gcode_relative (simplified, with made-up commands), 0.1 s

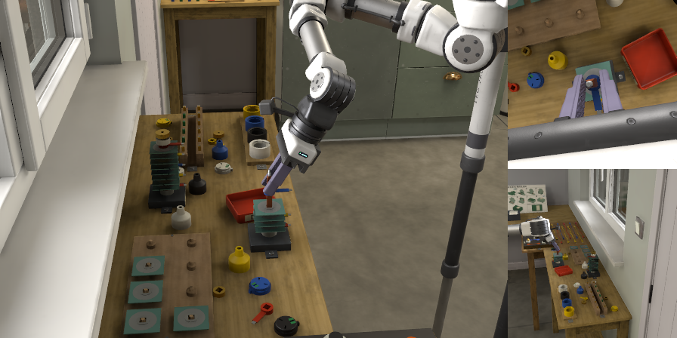R 679 177 130, 50 0 -87, 0 -100 1, 20. Base. Camera 795 1219 737, -7 -87 -48, -100 8 0

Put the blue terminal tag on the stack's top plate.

G91 G1 X0.0 Y0.1 Z-7.7 A0.0 B0.0 C0.0 S10.7
